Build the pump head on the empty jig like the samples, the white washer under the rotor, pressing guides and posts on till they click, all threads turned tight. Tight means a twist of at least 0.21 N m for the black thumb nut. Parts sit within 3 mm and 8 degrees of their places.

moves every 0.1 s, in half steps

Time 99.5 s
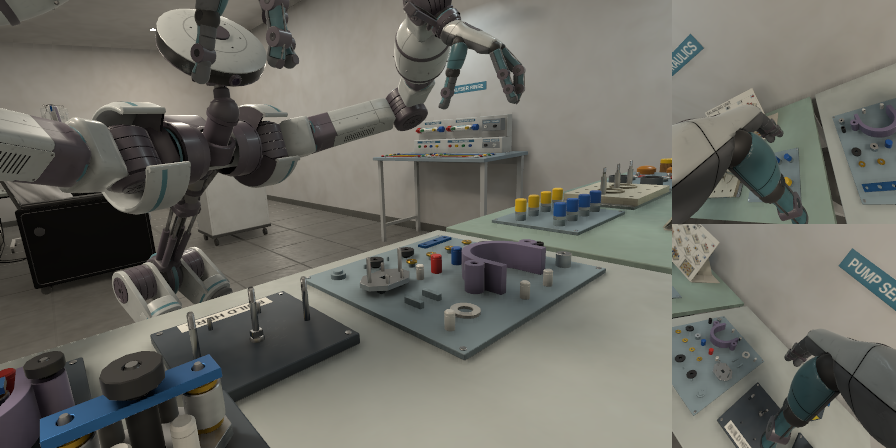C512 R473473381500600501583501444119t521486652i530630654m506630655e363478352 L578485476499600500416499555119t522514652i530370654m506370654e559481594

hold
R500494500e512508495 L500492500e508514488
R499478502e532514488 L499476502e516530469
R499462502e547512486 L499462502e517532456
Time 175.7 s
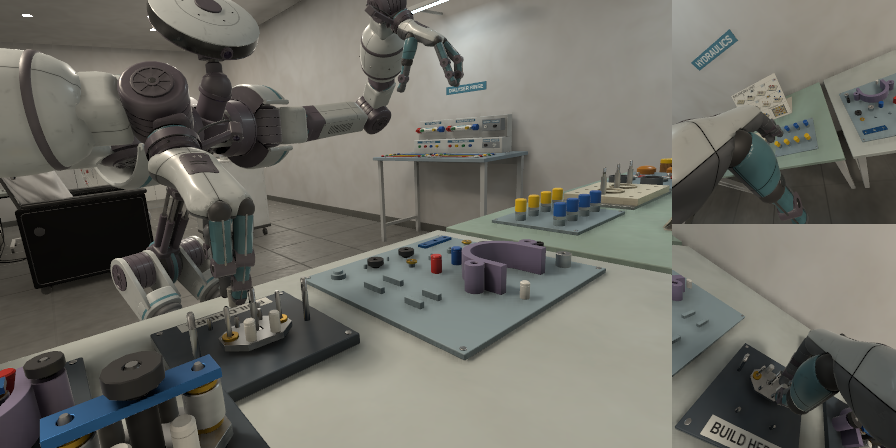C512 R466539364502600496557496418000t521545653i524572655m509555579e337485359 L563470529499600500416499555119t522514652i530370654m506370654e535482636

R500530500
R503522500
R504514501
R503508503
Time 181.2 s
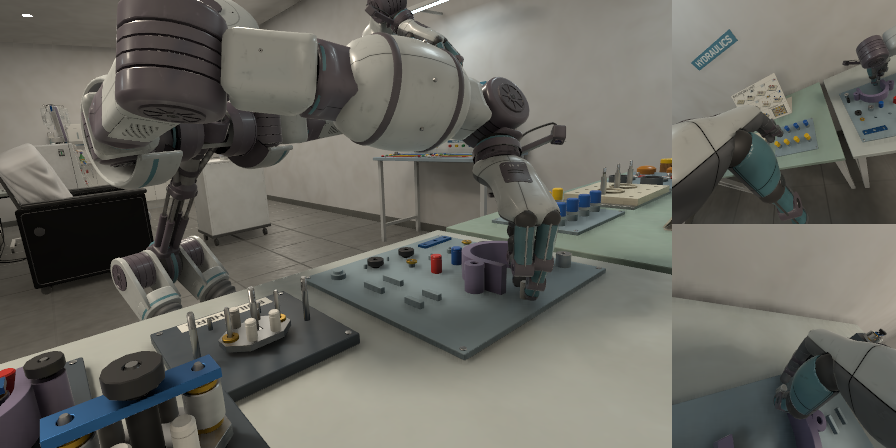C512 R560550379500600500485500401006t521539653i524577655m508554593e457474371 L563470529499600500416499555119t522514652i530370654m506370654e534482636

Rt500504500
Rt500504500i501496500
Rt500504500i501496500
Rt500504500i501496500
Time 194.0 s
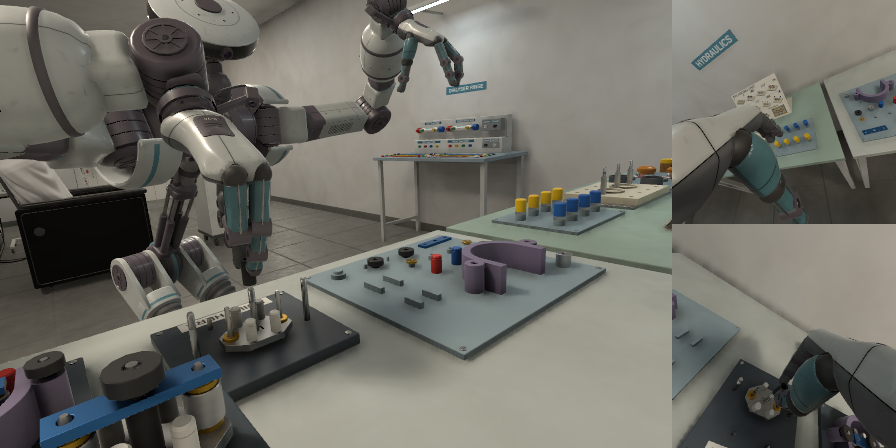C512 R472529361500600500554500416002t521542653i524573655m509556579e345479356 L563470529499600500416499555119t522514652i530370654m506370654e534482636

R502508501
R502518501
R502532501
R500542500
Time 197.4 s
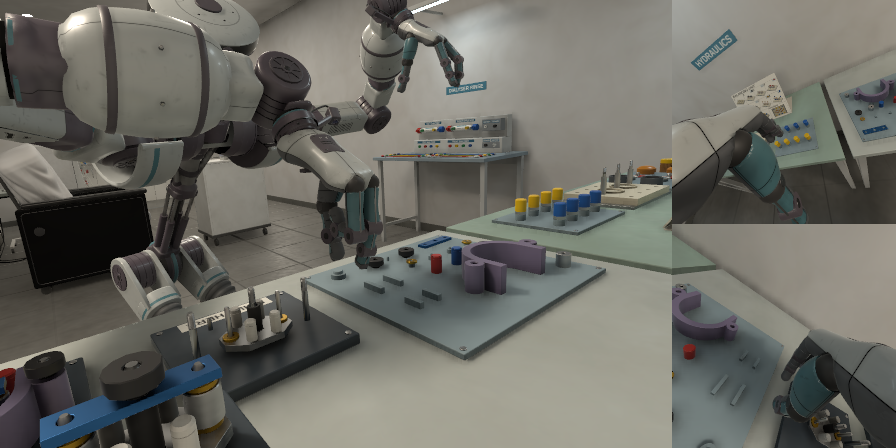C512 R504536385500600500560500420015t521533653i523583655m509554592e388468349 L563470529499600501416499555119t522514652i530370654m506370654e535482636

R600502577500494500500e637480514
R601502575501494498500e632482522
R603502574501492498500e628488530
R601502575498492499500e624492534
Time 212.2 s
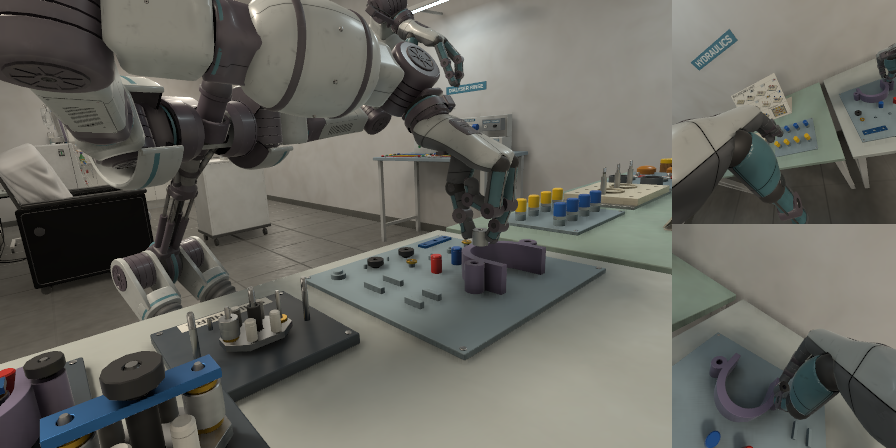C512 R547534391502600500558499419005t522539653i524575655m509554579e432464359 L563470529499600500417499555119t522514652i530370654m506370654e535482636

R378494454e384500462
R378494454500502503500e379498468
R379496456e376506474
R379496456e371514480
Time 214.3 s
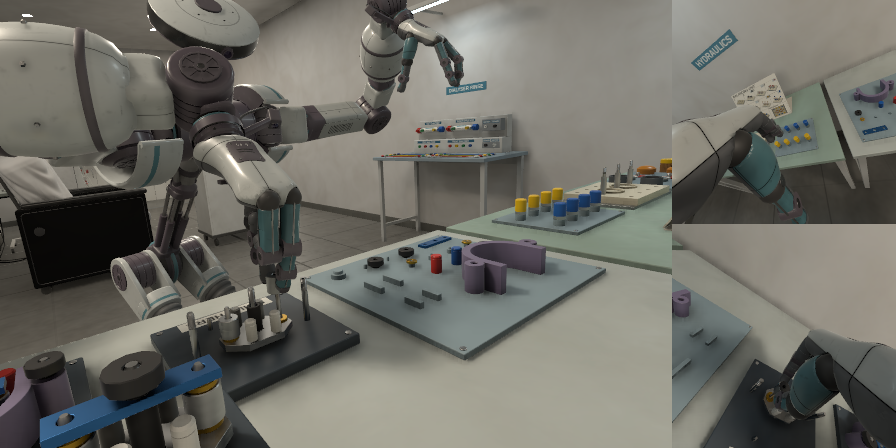C512 R479536366500600500555500417005t522539653i524575655m509555579e353478353 L563470529499600500416499555119t522514652i530370654m506370654e534482636

R500544500
R500536500
R500522500
R500512500
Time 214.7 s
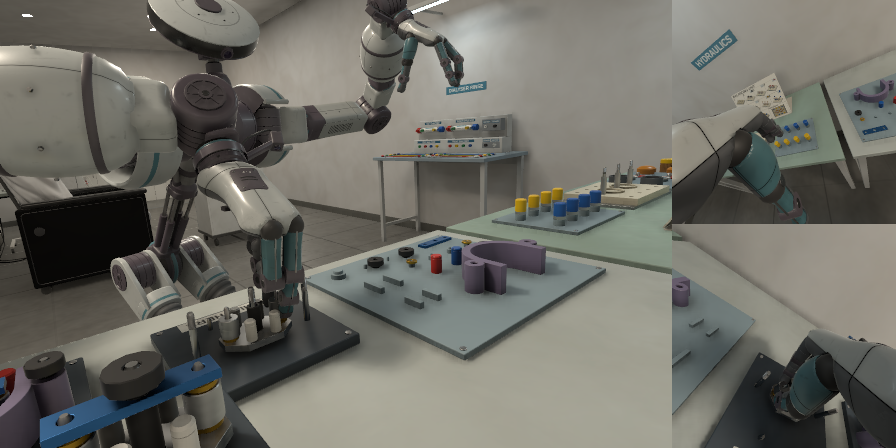C512 R479544365500600500555500417005t522539653i524575655m509555579e353480353 L563470529499600500416499555119t522514652i530370654m506370654e534482636

hold
hold
R500500500
Rt500508498i501492498m500501500
Rt500503499i500497499
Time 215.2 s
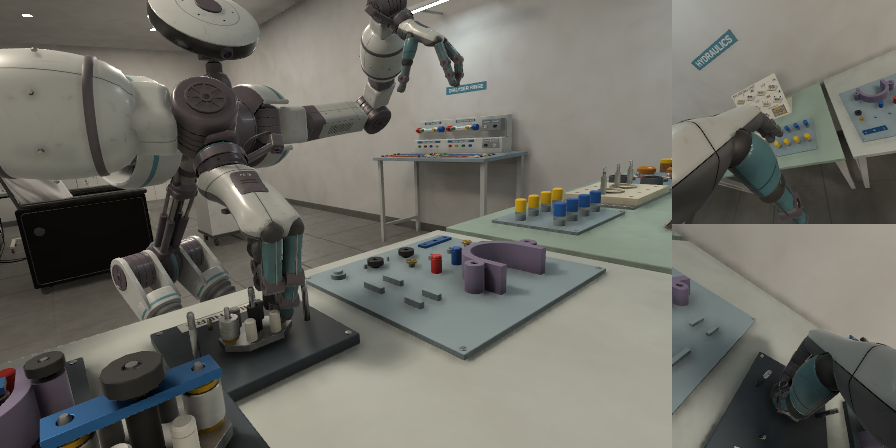C512 R479545365500600500555500417006t522539653i524575655m509555579e353480353 L563470529499600500416499555119t522514652i530370654m506370654e534482636

Rt500499500i500501500m500499500
Rm500499500
Rt500499500i500501500
Rt500499500
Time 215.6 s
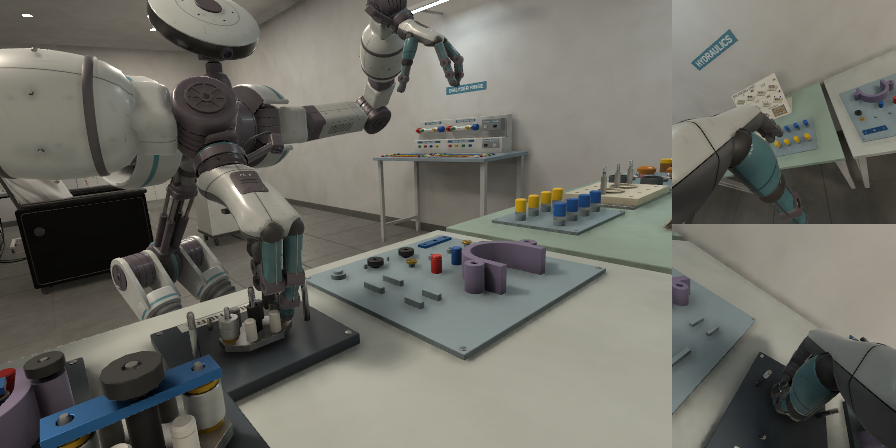C512 R479545365500600500555500417008t522537653i524577655m509555579e353480353 L563470529499600500416499555119t522514652i530370654m506370654e534482636

Rt500497500i499503500
Rt500495500i499504500
Rt500497500m500500501
Ri499503500m500499506
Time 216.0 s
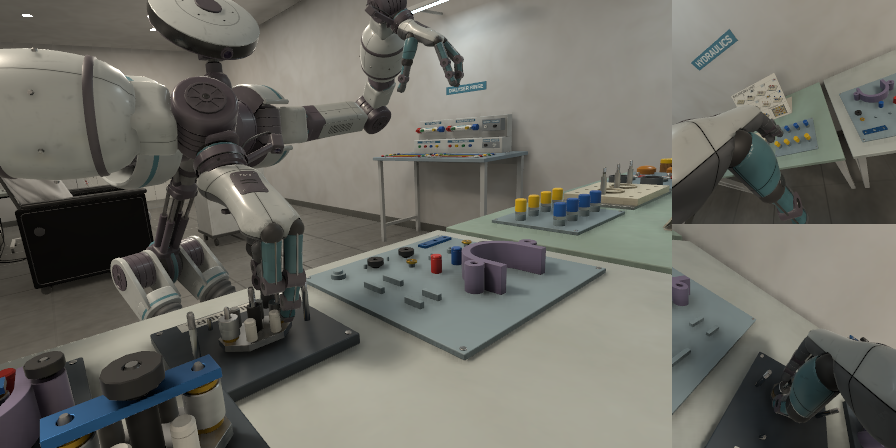C512 R479545365500600500555500417014t521533653i523580655m509555579e353480353 L563470529499600500416499555119t522514652i530370654m506370654e534482636

R500496500t500501500i500502500m500501509
R502478501m500500508
R509462508500498500500m500500504
R540466530500486500500m500500503
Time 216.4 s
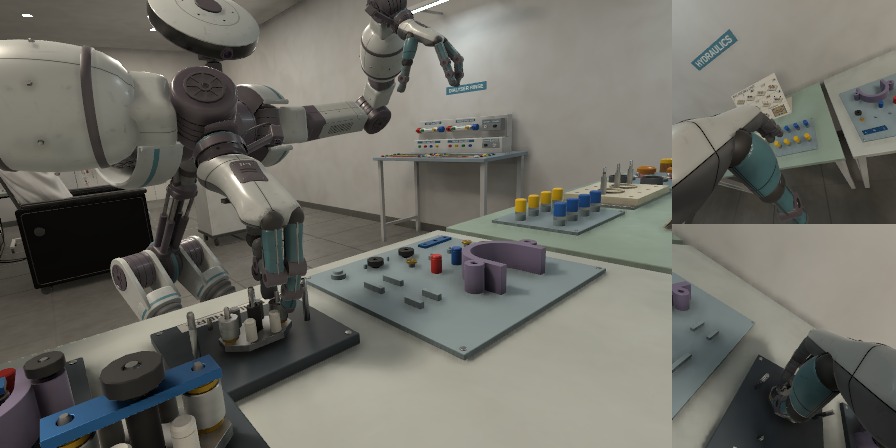C512 R479540366500600500556500417014t521534653i523582655m509554588e354479353 L563470529499600500416499555119t522514652i530370654m506370654e535482636

R573482553500474500500m499500503e574468485
R595494567500468500500e595466482
R600498571500468500500m500500503e607468487
R598500573500468500500e609474491
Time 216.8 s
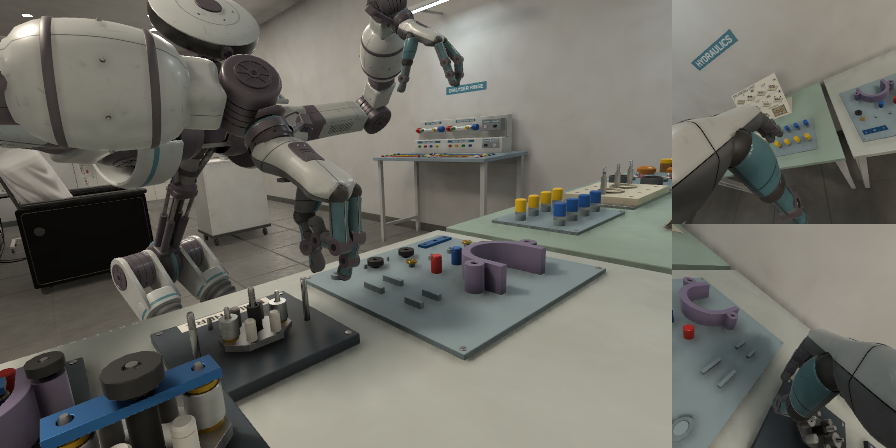C512 R498538380500600500572500431014t521534653i523582655m508554591e374472350 L563470529499600501416499555119t522514652i530370654m506370654e534482636

R597500574501466498500m500500502e606480497
R598500573501466498500e605482502
R598502573501466498500e604484506
R600502574501466498500e601490509
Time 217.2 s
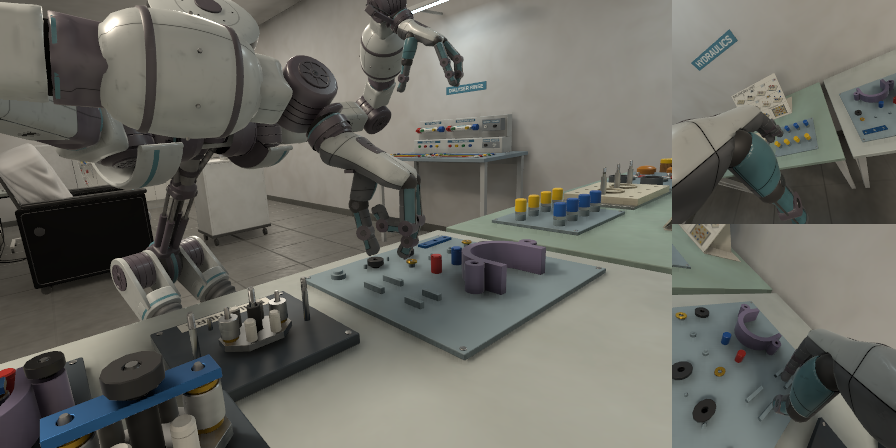C512 R519538396499600500587501451014t521534653i523582655m508554593e397467350 L563470529499600501416499555119t522514652i530370654m506370654e535482636

R600500574501466498500e602492515
R597500572500466497500e598494519
R591502566500468497500e592498522
R576500556501474498500e575498521
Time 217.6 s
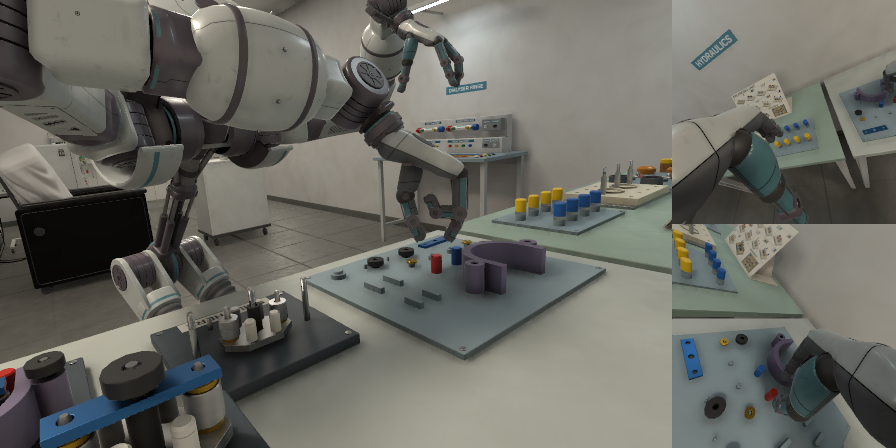C512 R540538411499600499597501475014t521534653i523582655m508554593e420466354 L563470529499600501416499555119t522514652i530370654m506370654e535482636

R560502544503480497500e556500518
R539510526503488497500e536510510
R518518510501494498500e516514503 Le502502501
R504516501
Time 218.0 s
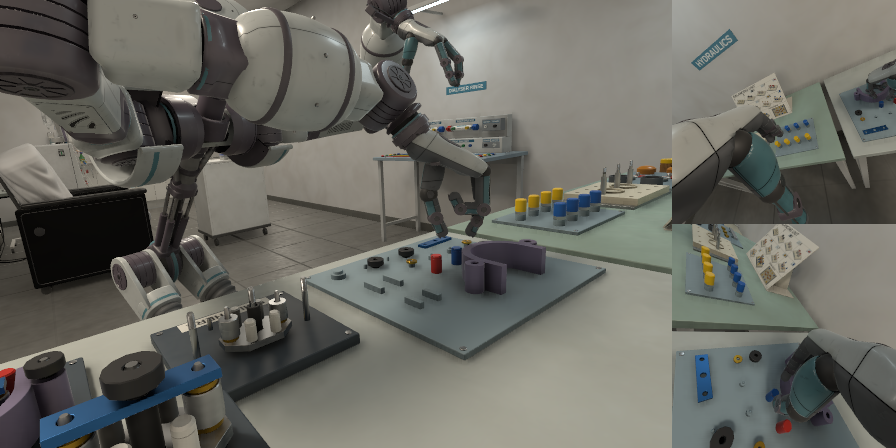C512 R549540418500600500599500485014t521534653i523582655m508554593e429466357 L563470529499600500416499555119t522514652i530370654m506370654e534482637

R500512500
hold
R500502500
hold
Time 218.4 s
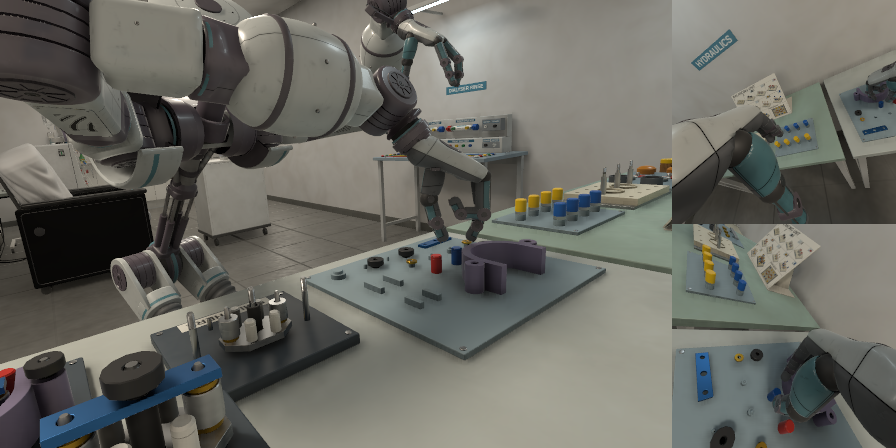C512 R549542418500600500599500485014t521534653i523582655m508554593e429467357 L563470529499600500416499555119t522514652i530370654m506370654e535482636

hold
hold
R500520500
R500538500
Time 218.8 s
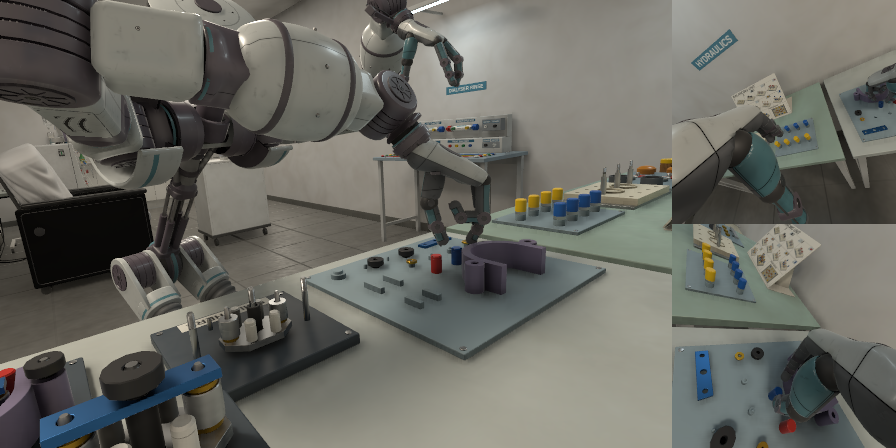C512 R549545418500600500599500485014t521534653i523582655m508554593e429468357 L563470529499600500416499555119t522514652i530370654m506370654e535482636

R500538500
R500522500
R499510502
hold
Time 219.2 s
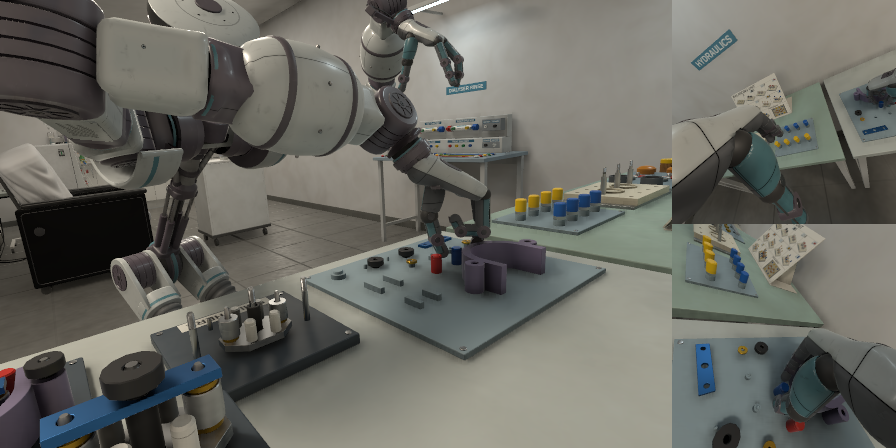C512 R549549418500600500599500485014t521534653i523582655m508554593e430471357 L563470529499600500416499555119t522514652i530370654m506370654e535482636

hold
hold
Rt500501501i500497500
Rt500504500i500494500
Rt500505500
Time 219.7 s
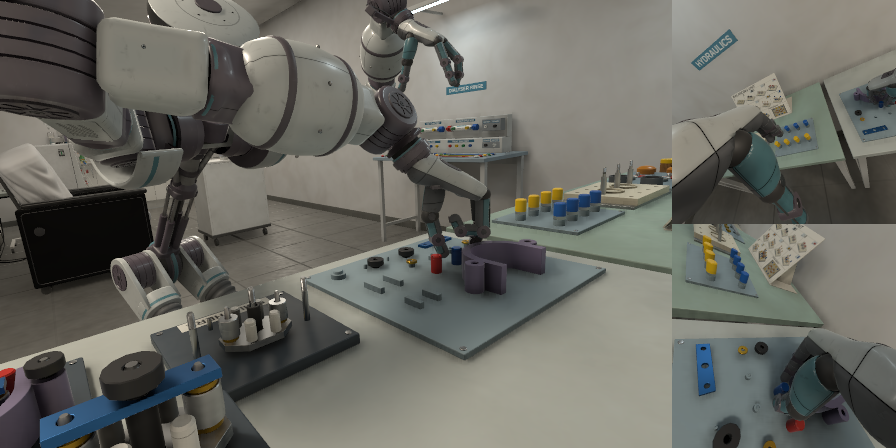C512 R549549418500600500599500485010t521536653i523579655m508554593e430471357 L563470529499600500416499555119t522514652i530370654m506370654e535482636

Rt500506500i501493500
Ri501494500
Rt500504500i501494500
Rt500502499i500496499
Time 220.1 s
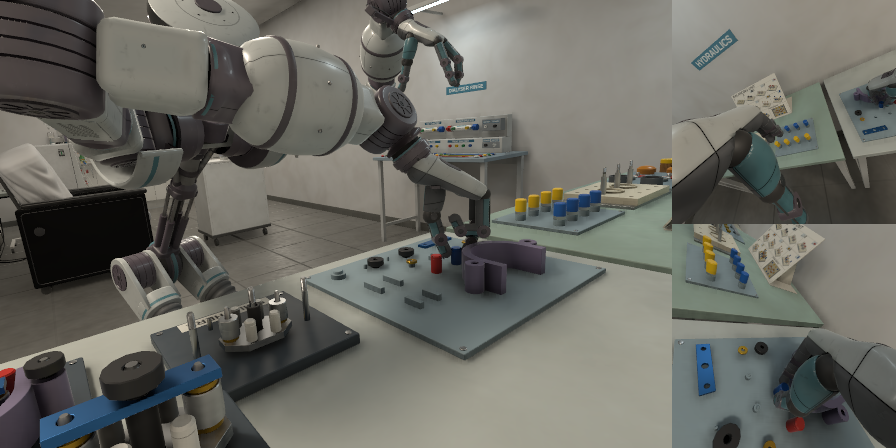C512 R549549418500600500599500485004t521539654i524574656m508554593e430471357 L563470529499600500416499555119t522514652i530370654m506370654e535482636

Rt501507498i501493498m500500498
Rt501511497i502489496m500499496
Rt501512497i502489496
R500496500t501513497i502488496m500500496
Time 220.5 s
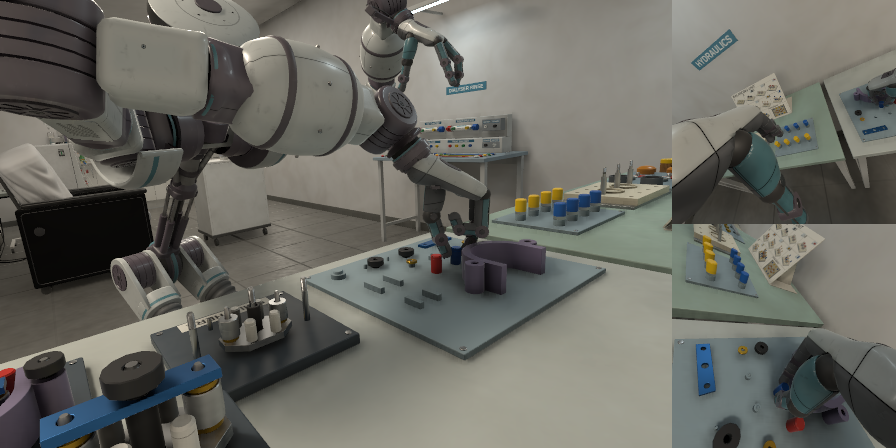C512 R549549418500600500599500485002t521540653i524572655m508553589e430471357 L563470529499600500416499555119t522514652i530370654m506370654e535482636

R497478497m500500496
R490458494t503513496m500500496
R457450479500510500500m500500496e455472490
R421456460500522500500e419472480
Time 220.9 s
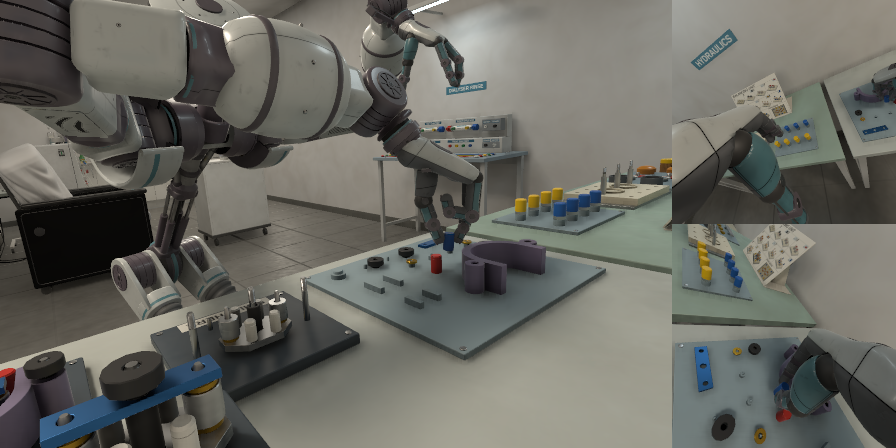C512 R543541415500600500598500480002t521541653i524573655m508554584e425468356 L563470529499600500416499555119t522514652i530370654m506370654e535482636

R397476447500528500500t503512497m500500496e398488474
R388492442500528500500e389506475
R387502438499528502500m500500497e384512478
R388504439500530503500m500501498e386514485
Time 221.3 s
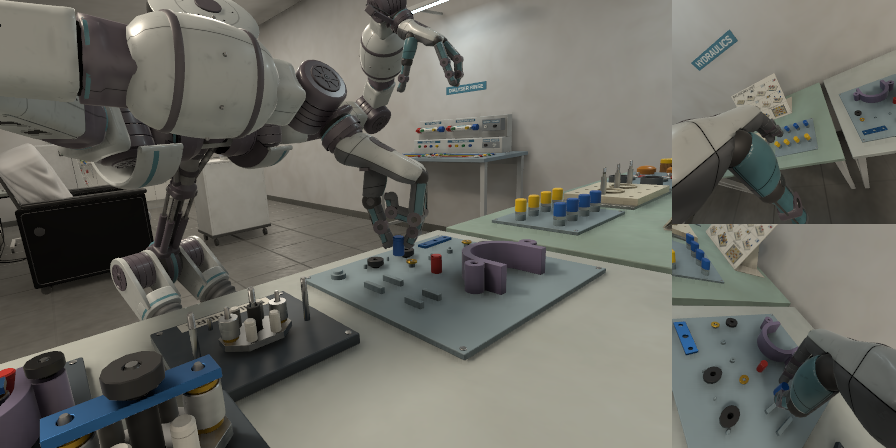C512 R519538402501600500591499460002t521541653i524573655m509554581e401468350 L563470529499600500417499555119t522514652i530370654m506370654e534482636

R387504441500530503500e385516492
R384502441500530503500m500502498e381516499
R384502441500530503500
R385502440499530502500
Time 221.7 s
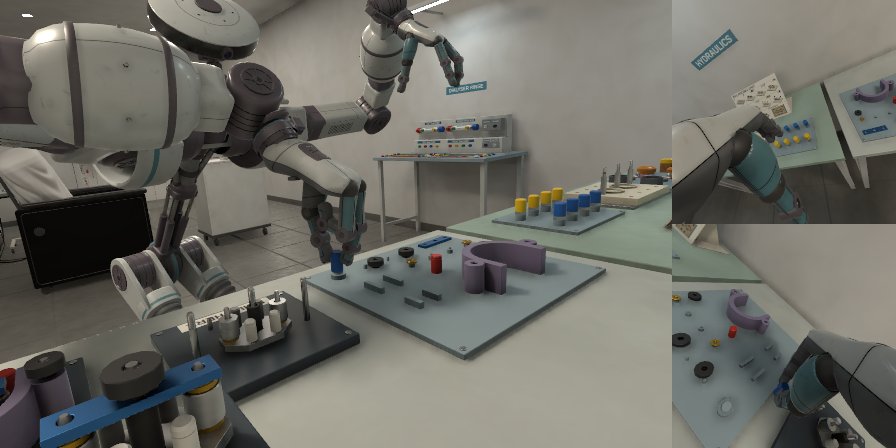C512 R494539389501600501580499440003t521541653i524573655m509556579e374472350 L563470529499600500417499555119t522514652i530370654m506370654e534482636

R387502438499530502500
R385502440500530503500
R388502442500528503500
R391502445500528503500
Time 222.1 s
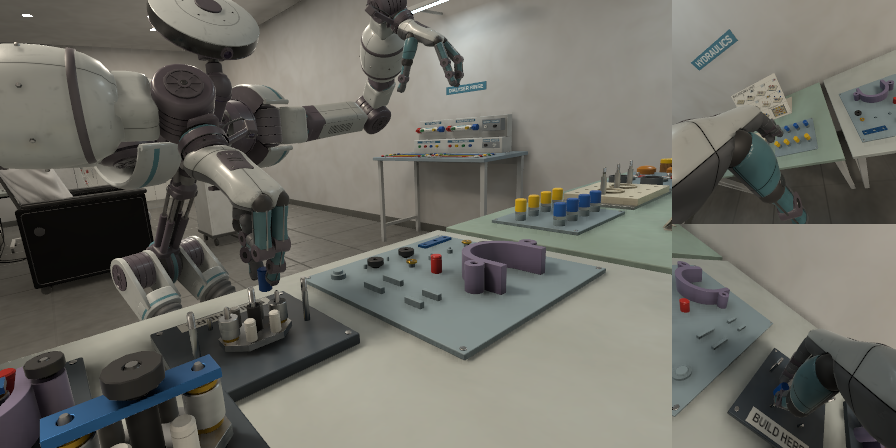C512 R473539378501600501568500426003t521541653i524573655m509556579e346481355 L563470529499600500417499555119t522514652i530370654m506370654e534482636

R407502451500524503500
R428504461499520502500
R453512475499512502500
R475518486500506503500
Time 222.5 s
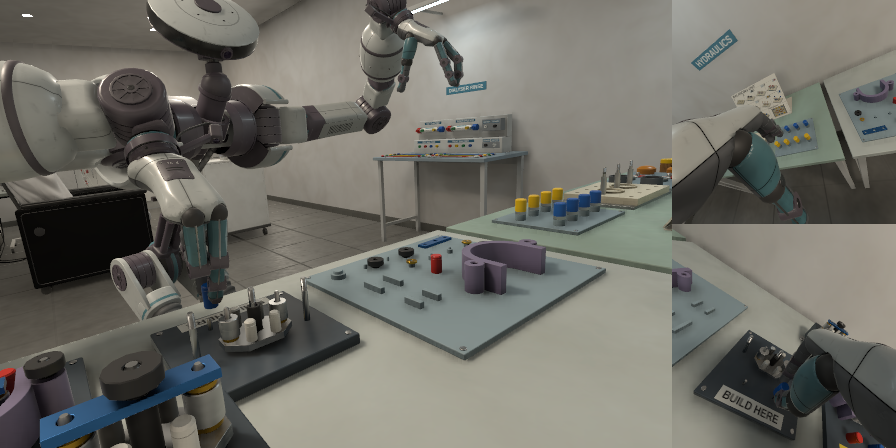C512 R456540370501600500556500417003t521541653i524573655m509556579e329488363 L563470529499600500416499555119t522514652i530370654m506370654e534482636

R490516494
R498510499499502502500
R500506500
hold
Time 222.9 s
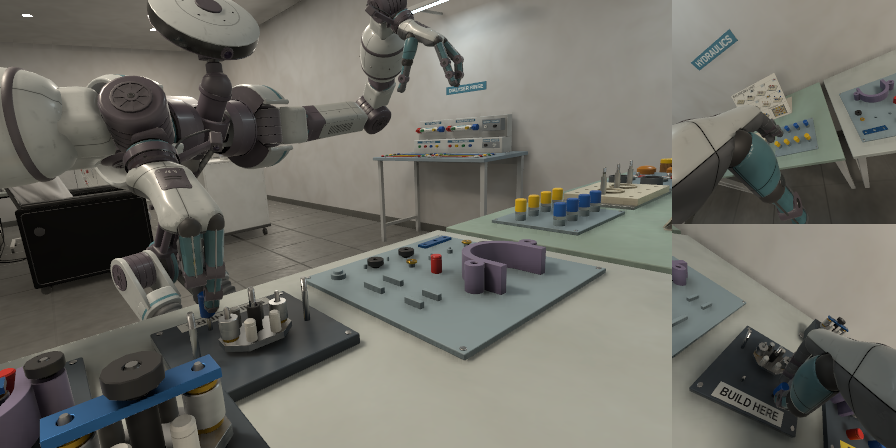C512 R456542369500600500555500416003t521541653i524573655m509556579e328488363 L563470529499600500416499555119t522514652i530370654m506370654e535482636

hold
Rt504512496
hold
hold
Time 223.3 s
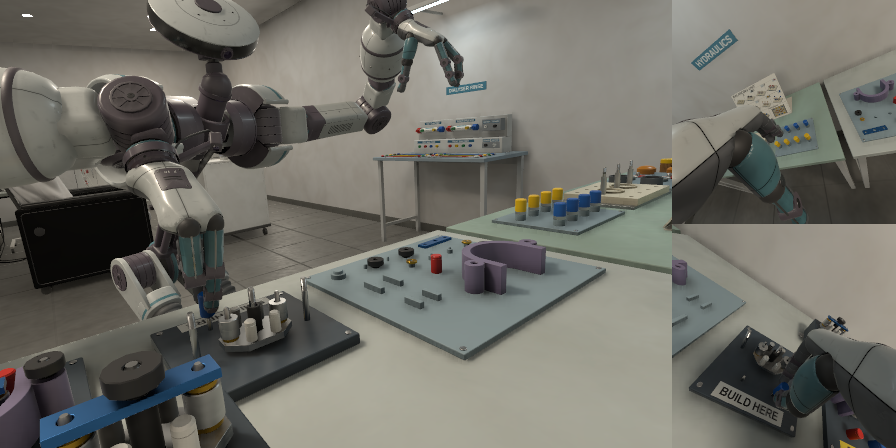C512 R456542369500600500555500416003t522541653i524573655m509556579e328488363 L563470529499600500416499555119t522514652i530370654m506370654e535482636

R500502500497500497500
R502506501494500495500
R500514503495500496500
R500520500
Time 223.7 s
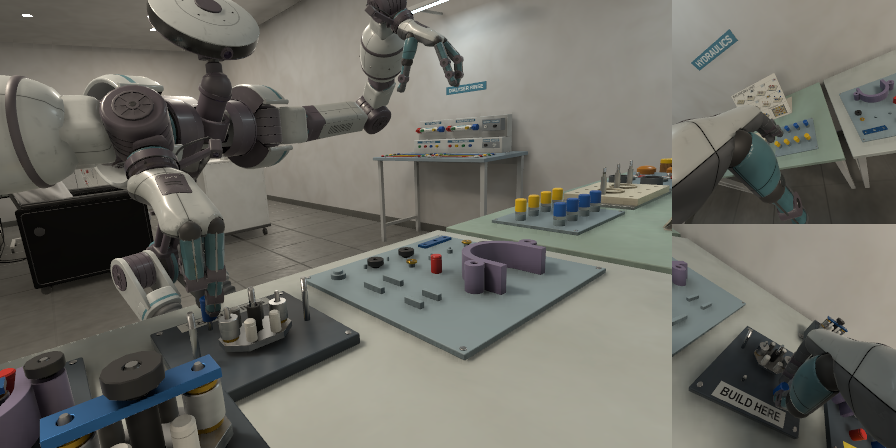C512 R456544369502600497555496417003t522541653i524573655m509556579e327489364 L563470529499600500416499555119t522514652i530370654m506370654e535482636

R498518499
R500514500
R500508500
hold
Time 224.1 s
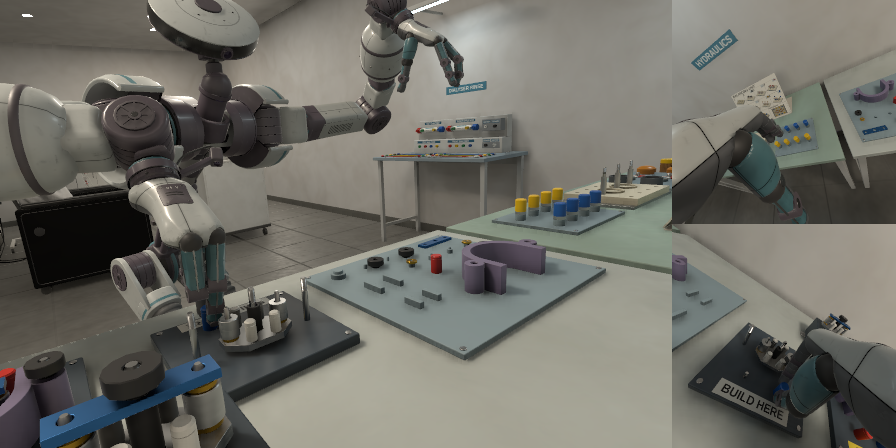C512 R456547369502600497555496417003t522541653i524573655m509556579e327489364 L563470529499600500416499555119t522514652i530370654m506370654e535482636

hold
hold
hold
Rt502509498i501491497
Rt500503499i500497499
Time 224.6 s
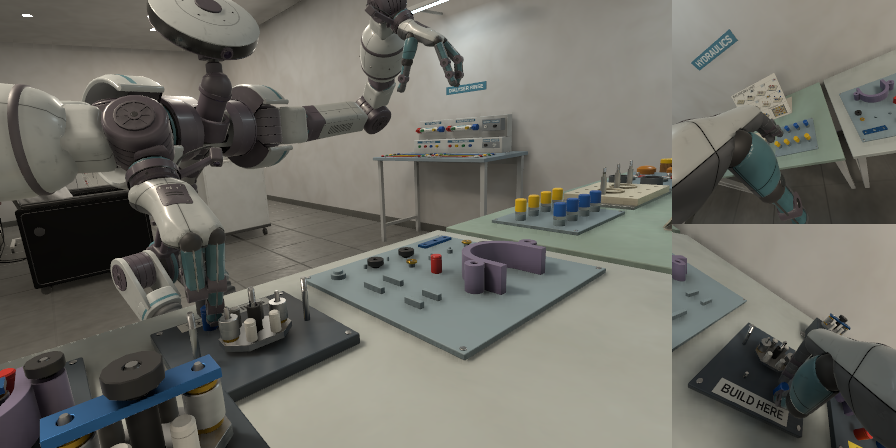C512 R456547369502600497555496417003t522541653i524573655m509556579e327489364 L563470529499600500416499555119t522514652i530370654m506370654e535482636

Rt500499500i500501500
hold
Rt500499500i500501500
hold
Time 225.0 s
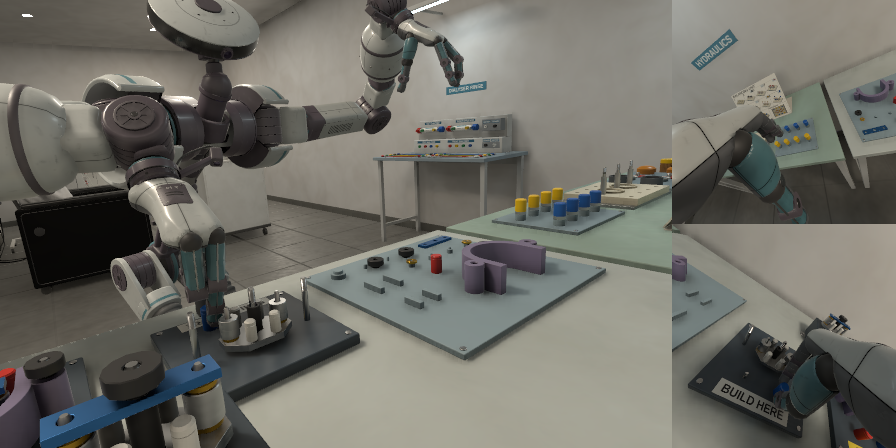C512 R456547369502600497555496417006t522539653i524574655m509556579e327489364 L563470529499600500416499555119t522514652i530370654m506370654e535482636

Rt501497500i500503500
Rt500493500i499509499m500498503
Ri499507499m500500505
Rt499497500i499505500m500499510
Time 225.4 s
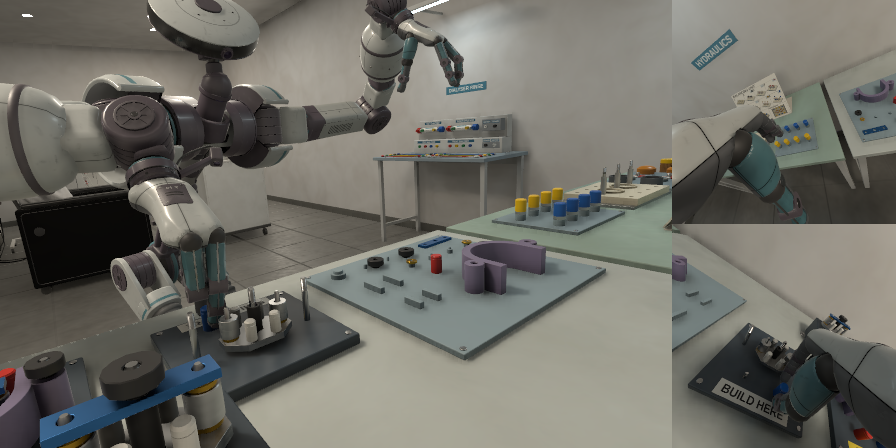C512 R456547369502600497555496417014t522533653i523581654m509555581e327489364 L563470529499600500416499555119t522514652i530370654m506370654e535482636

R502496501t499500500
R503476503t500502500m500501505
R510458506i500499500m500500503
R543454521500502500500t500501500m500500503
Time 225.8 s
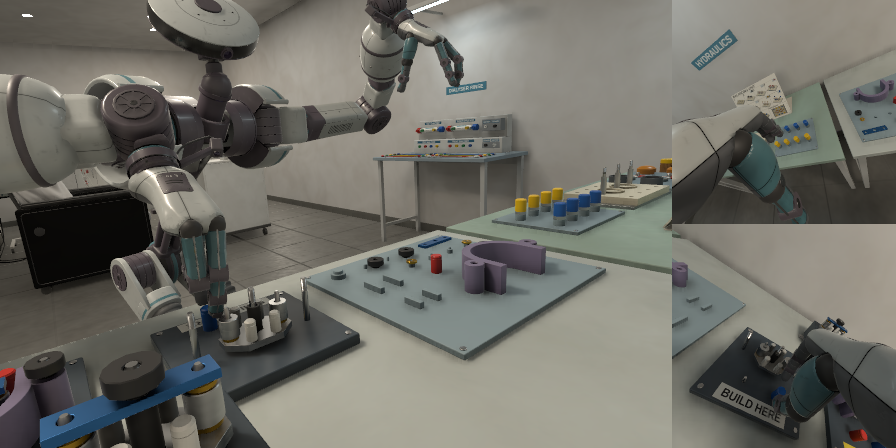C512 R457542370503600497555496416014t522534653i523583655m509555589e328488363 L563470529499600500416499555119t522514652i530370654m506370654e535482636

R579460537500506500500m500500503
R602478547502508501500m500500502
R611498552503508503500m500500502e665426451
R613504556502508501500e676420466
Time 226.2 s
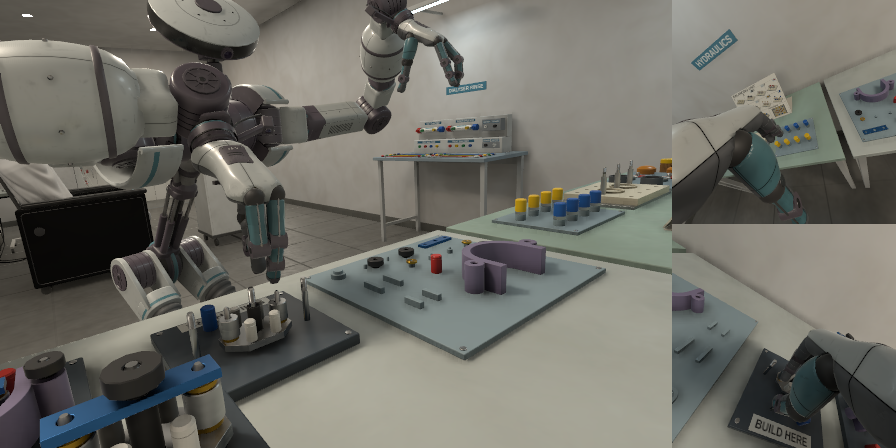C512 R477537379502600499551498414014t522534653i523582655m509555592e358478352 L563470529499600501416499555119t522514652i530370654m506370654e535482636

R613498556499508502500
R614502558502508501500
R616504556502508501500
R614504555500508500500e657474515
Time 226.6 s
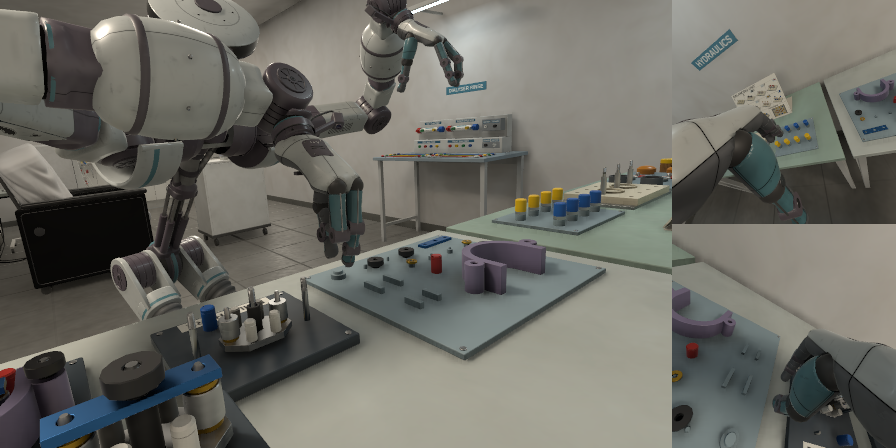C512 R501538392501600499545499411014t522534653i523582655m509555593e396467350 L563470529499600501416499555119t522514652i530370654m506370654e535482636

R613502556501508498500e649478527
R611500555501508498500e640484535
R607502554503508500500e632494541
R592502546500506500500e609496540
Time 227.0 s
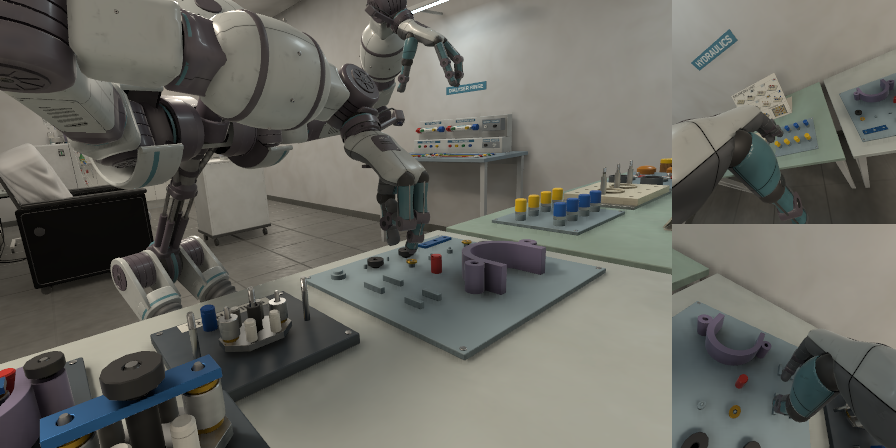C512 R526538404500600500539500408014t522534653i523582655m509555593e427464357 L563470529499600501416499555119t522514652i530370654m506370654e535482636

R575502536500504500500e580496533
R548510524
R526518512501502498500
R510516504
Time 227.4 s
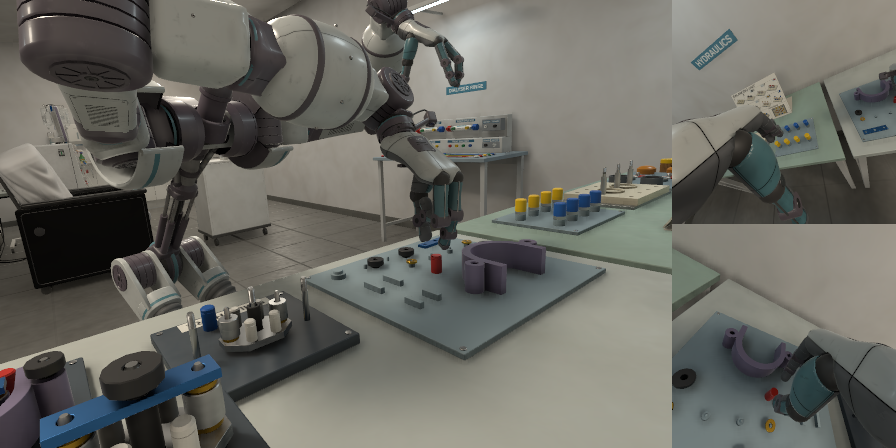C512 R537540410499600500537500407014t522534653i523582655m509555593e441464363 L563470529499600500416499555119t522514652i530370654m506370654e535482636

R501510498
R498504499
hold
R500502500
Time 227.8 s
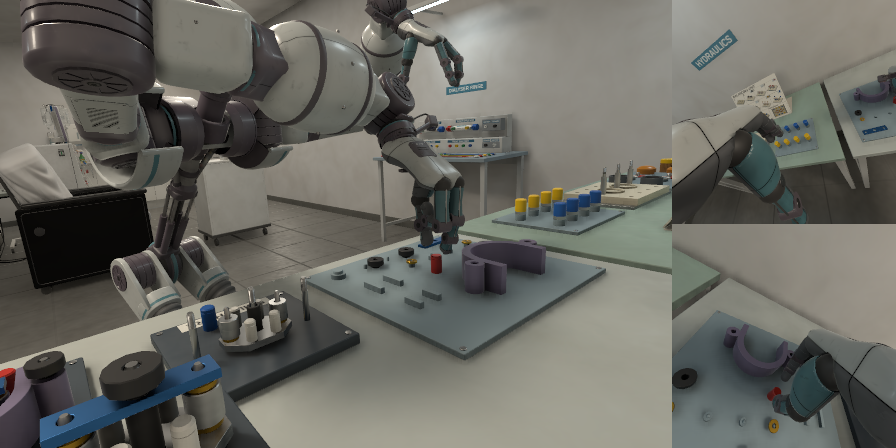C512 R538542410500600500537500407014t522534653i523582655m509555593e441465363 L563470529499600500416499555119t522514652i530370654m506370654e535482636

hold
R500500500
hold
R500502500
R500518500
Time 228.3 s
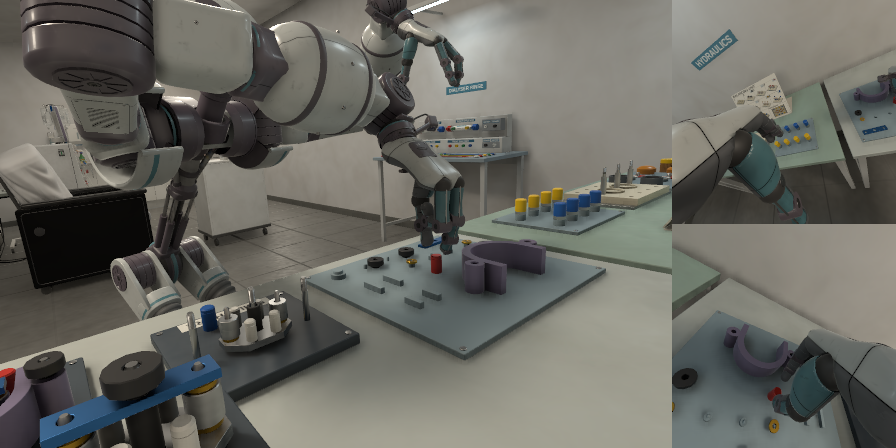C512 R538542410500600500537500407014t522534653i523582655m509555593e441465363 L563470529499600500416499555119t522514652i530370654m506370654e535482636

R502534501
R502534501
R500522500
R500510500
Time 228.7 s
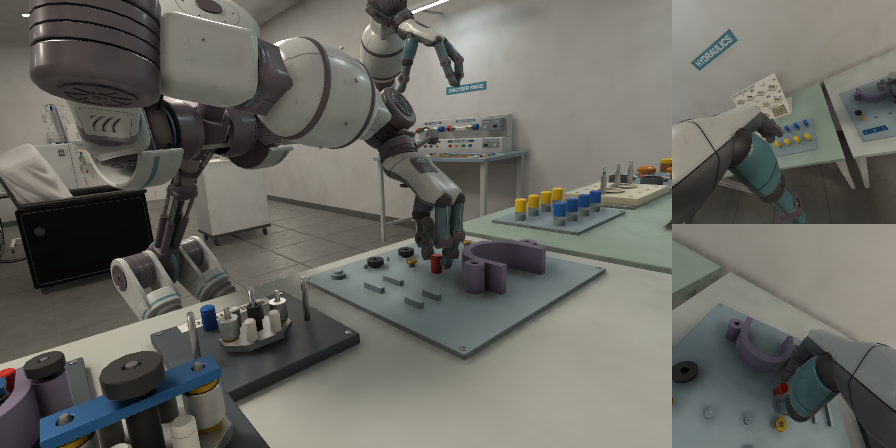C512 R538548410500600500536500407014t522534653i523582655m509555593e442469363 L563470529499600500416499555119t522514652i530370654m506370654e535482636

hold
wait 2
Ri500498500
Rt500504500i501495500
Ri501495500
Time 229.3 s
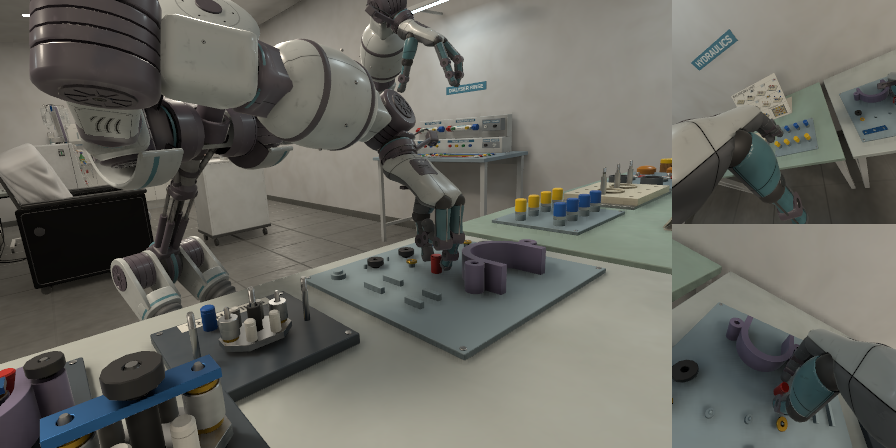C512 R538549410500600500537500407012t522535653i523580655m509555593e442469363 L563470529499600500416499555119t522514652i530370654m506370654e535482636

Rt500504500i501494500
Rt500503500i500495500
Rt499503500i500495500
Rt499504500i500494500
